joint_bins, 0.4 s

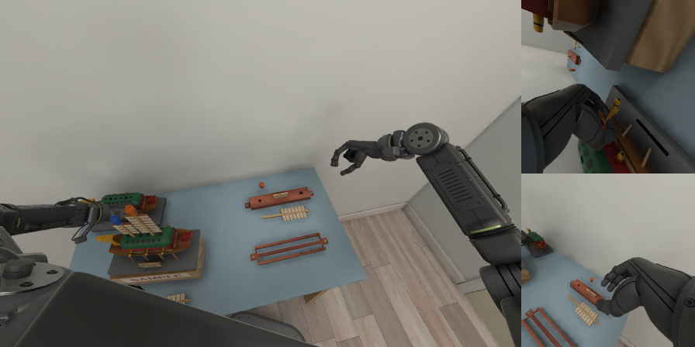R joints 47 34 -42 85 84 -69 0, 550 -99 326, -32 38 -87, 77 64 0, 22, tips 13 22 104, 20 57 106, 5 57 105, -8 33 56, -18 33 50. L joints 31 74 -92 59 8 33 5, 354 565 72, 40 31 -86, -33 93 18, 0, tips 15 -29 90, 16 -46 92, 6 -37 53, -9 -35 48, -18 -35 43. Torso joints 926. Base. Head 15 52. Camera 126 21 789, 59 15 -79, 25 -97 0

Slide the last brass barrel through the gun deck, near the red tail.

128 128 128 128 128 128 128 69 128 128 128 128 128 128 128 128 128 128 128 128 128 128 128 132 123 127 119 123 132 134 0 128 128 128 128 128 128 128 128 128 128 128 128 128 128 128 128 128 128 128 128 128
